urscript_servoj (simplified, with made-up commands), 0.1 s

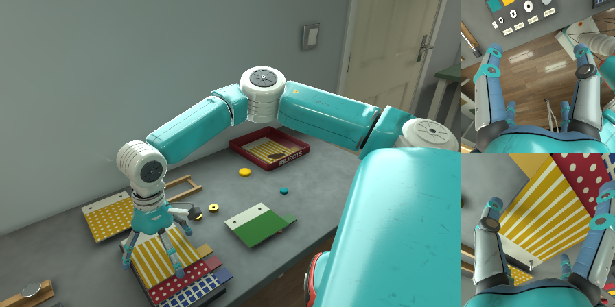R joints 105 27 -92 80 105 -76 6, 485 -22 33, 2 -1 -100, 41 91 0, 126, tips 0 -72 123, 96 0 108, 0 73 123, -93 0 111. L joints 119 78 -78 85 -62 115 -52, 429 358 320, 0 0 -100, 0 -100 0, 126, tips 0 73 123, 73 0 123, 0 -73 123, -73 0 123. Torso joints 361. Base. Camera 118 292 519, 43 -75 -50, -88 -48 -4
right: servoj([1.8336, 0.4799, -1.5981, 1.4046, 1.8398, -1.3277, 0.0971])
right: rq_move(0)
right: set_thumb([0.000, -0.072, 0.123])
right: set_index([0.096, 0.000, 0.108])
right: set_middle([0.000, 0.073, 0.123])
right: set_ring([-0.093, 0.000, 0.111])
left: servoj([2.0740, 1.3658, -1.3601, 1.4850, -1.0874, 2.0155, -0.9035])
left: rq_move(0)
left: set_thumb([0.000, 0.073, 0.123])
left: set_index([0.073, 0.000, 0.123])
left: set_middle([0.000, -0.073, 0.123])
left: set_ring([-0.073, 0.000, 0.123])
set_torso([0.361])
set_base([0.000, 0.000, 0.0000])

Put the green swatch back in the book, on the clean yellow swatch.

right: servoj([1.8405, 0.4830, -1.5921, 1.4047, 1.8455, -1.3365, 0.0962])
right: set_index([0.095, 0.000, 0.109])
right: set_ring([-0.096, 0.000, 0.109])
set_base([0.000, 0.000, -0.0001])
